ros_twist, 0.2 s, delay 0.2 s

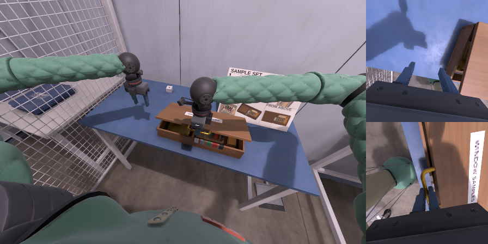R 477 20 157, 0 0 -100, 99 -11 1, 9. L 609 347 161, 0 0 -100, -12 -99 0, 60. Base. Head 12 48. Camera 140 20 588, 65 13 -74, 20 -98 0

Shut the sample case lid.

right_twist: {linear: {x: -0.017, y: 0.004, z: -0.079}, angular: {x: 0.00, y: 0.00, z: 0.00}}
right_gripper: {position: 0.007}
left_twist: {linear: {x: 0.000, y: 0.000, z: 0.000}, angular: {x: 0.00, y: 0.00, z: 0.00}}
left_gripper: {position: 0.060}
cmd_vel: {linear: {x: 0.000, y: 0.000}, angular: {z: 0.00}}
head: {pan: 0.00, tilt: 0.00}
